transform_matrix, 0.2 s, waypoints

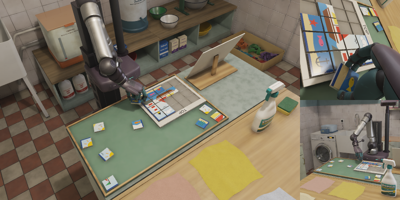R 414 -27 71, -1 -1 -100, 68 74 -1, 45, tips 15 16 124, 23 76 126, 6 76 125, -10 41 58, -21 40 52. Base. Camera 1216 -446 950, -60 37 -70, 57 82 -5
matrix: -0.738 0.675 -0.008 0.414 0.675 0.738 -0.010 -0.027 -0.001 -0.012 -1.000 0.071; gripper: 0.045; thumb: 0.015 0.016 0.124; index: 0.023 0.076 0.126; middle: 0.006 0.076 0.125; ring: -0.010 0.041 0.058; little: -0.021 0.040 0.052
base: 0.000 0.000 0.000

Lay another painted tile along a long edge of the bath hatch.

matrix: -0.895 0.445 -0.020 0.402 0.445 0.895 -0.032 0.056 0.003 -0.037 -0.999 0.073; gripper: 0.030; thumb: 0.016 0.034 0.121; index: 0.023 0.068 0.125; middle: 0.006 0.067 0.123; ring: -0.010 0.042 0.057; little: -0.021 0.041 0.052
